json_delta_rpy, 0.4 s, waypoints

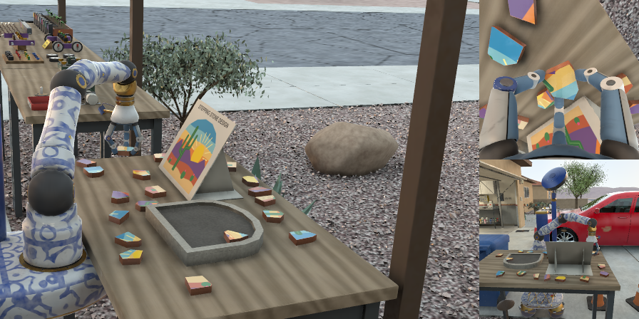R 366 503 68, 1 0 -100, 98 17 1, 51, tips 0 -33 146, 30 18 146, -28 16 146. Base. Camera -163 -1552 709, 40 87 -30, 92 -40 6

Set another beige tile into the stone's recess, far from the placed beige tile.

{"arm": {"position": {"x": 30.8, "y": -146.7, "z": 15.7}, "rotation": {"roll": 1.9, "pitch": 0.6, "yaw": 4.9}, "grip": 0.25, "thumb": {"thumb_x": 0.0, "thumb_y": 17.2, "thumb_z": -5.8}, "index": {"index_x": -22.1, "index_y": -12.8, "index_z": -8.7}, "middle": {"middle_x": 20.5, "middle_y": -12.3, "middle_z": -8.6}}, "base": {"forward": 0.1, "left": -0.2, "turn_left": 0.0}}
